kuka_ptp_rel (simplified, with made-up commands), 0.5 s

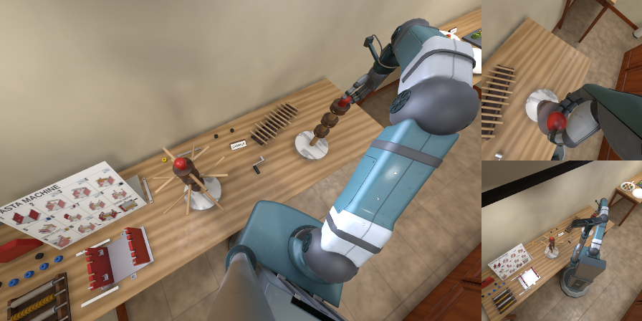R joints -1 41 63 75 49, 654 43 1233, -40 45 -80, 54 -59 -60, 33, tips 14 22 124, 23 69 125, 6 70 125. Torso joints 807. Base. Camera -6 200 1737, 38 19 -90, 45 -89 0

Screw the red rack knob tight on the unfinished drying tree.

PTP_REL {A1 0.02, A2 -4.69, A3 8.04, A4 -3.14, A5 35.41}
GRIP(17.4)
SET_thumb({thumb_x 0.4, thumb_y 3.5, thumb_z -0.6})
SET_index({index_x 0.5, index_y -2.9, index_z -0.5})
SET_middle({middle_x -0.6, middle_y -2.0, middle_z 0.5})
